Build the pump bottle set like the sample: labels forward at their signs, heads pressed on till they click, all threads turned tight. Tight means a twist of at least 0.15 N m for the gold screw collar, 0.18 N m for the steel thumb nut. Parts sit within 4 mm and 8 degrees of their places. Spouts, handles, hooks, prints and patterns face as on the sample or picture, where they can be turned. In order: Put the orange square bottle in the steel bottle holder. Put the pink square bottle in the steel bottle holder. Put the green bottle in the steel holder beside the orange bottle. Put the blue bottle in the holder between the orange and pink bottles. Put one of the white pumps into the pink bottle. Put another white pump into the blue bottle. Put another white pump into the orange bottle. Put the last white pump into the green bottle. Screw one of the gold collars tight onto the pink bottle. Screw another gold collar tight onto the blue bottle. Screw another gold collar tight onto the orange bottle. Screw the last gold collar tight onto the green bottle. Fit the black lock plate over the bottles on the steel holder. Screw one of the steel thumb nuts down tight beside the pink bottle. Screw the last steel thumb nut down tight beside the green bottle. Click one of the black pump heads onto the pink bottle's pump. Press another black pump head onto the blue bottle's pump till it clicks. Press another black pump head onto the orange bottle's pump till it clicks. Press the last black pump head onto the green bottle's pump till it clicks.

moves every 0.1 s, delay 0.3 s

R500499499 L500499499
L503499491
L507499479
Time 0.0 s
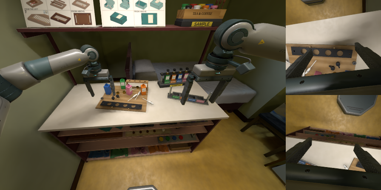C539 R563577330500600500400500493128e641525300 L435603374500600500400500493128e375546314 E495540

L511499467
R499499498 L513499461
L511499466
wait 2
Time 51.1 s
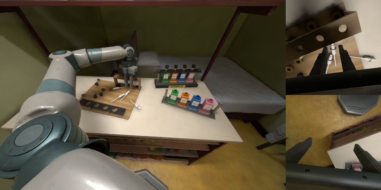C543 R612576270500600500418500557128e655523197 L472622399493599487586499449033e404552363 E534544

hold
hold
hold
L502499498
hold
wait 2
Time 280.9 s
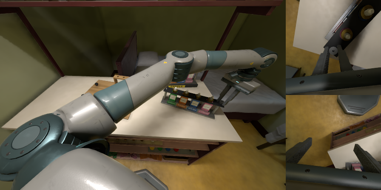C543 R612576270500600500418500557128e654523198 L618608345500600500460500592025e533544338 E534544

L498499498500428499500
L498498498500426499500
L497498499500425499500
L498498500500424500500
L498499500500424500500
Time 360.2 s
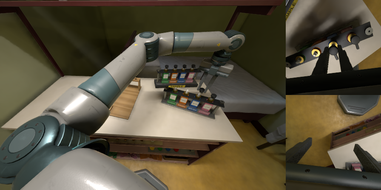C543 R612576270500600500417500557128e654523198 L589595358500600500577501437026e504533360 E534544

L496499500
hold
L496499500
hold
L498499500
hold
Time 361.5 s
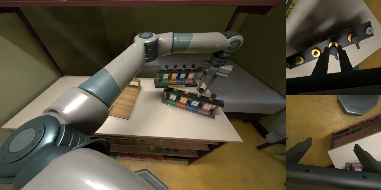C543 R612576270500600500418500557128e654523198 L588596358500600500577500436026e503534360 E534544

L498503500
L498503500
hold
hold
L499501500
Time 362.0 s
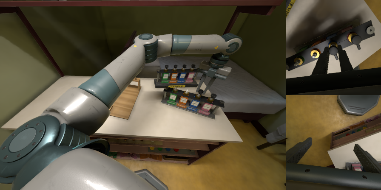C543 R612576270500600500418500557128e654523198 L588598358500600500576500435026e503535360 E534544

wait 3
L498507500
L498513500e502505500
L498517500
L498519500
L498518500
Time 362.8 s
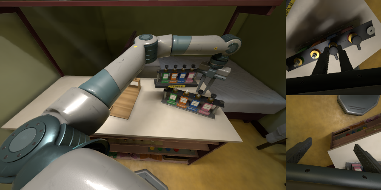C543 R612576270500600500418500557128e654523198 L588599358500600500576500435026e503535361 E534544

hold
hold
L498507500
L498500500
L498497500
L498496500
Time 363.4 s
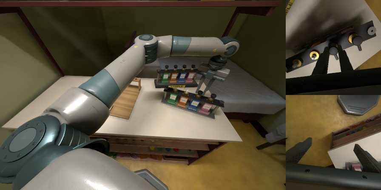C543 R612576270500600500418500557128e654523199 L589600359501600501576500435026e503536361 E534544

hold
hold
hold
L498497499
hold
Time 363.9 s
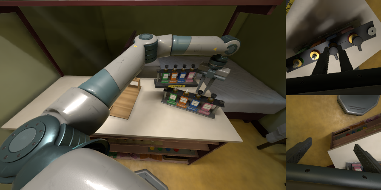C543 R612576270500600500418500557128e654523198 L588600358500600500576500436026e502535360 E534544

hold
L498498499
L498500499500500500512
hold
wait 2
L498498500
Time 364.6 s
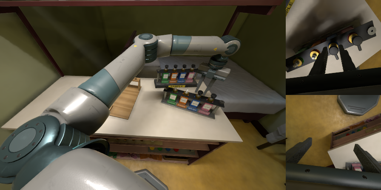C543 R612576270500600500418500557128e654523197 L588600358500600500576500436038e502535360 E534544

L496486500
L489474501500498500500
L467469505500494500500
L443473510500488500508
L423483514500484500500
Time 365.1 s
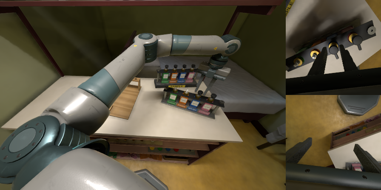C543 R612576270500600500418500557128e654523197 L588598358500600500576500436038e502535360 E534544

L413491515500482500500
L410496515499482500500
L409499514499482501500
L409499514499482501500
L409500515499481501500e414503505
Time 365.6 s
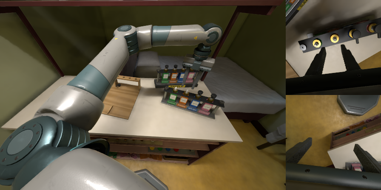C543 R612576270500600500417500557128e654523197 L564590363501600501587500450046e482529368 E534544

L409500515500481501500e414503499
L408500515500481501500e414506494
L408500515499481501500e414508488
L409499515499481501500
L410499515499481501500
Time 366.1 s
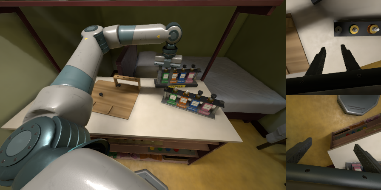C543 R612576270500600500418500557128e654523197 L529590370501600501596499473046e447530372 E534544

L410500514500482501500
L410500514500482501500
L410500514500482501500
L410501514500481501500
L411505514500481501500
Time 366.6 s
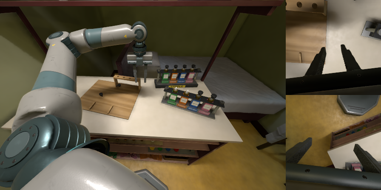C543 R612576270500600500418500557128e654523197 L493590376501600500600499499046e413534366 E534544

L413513514500481501500
L415523514500482501500
L420535513500482501500
L424544512500482500500
L428551511500481500500
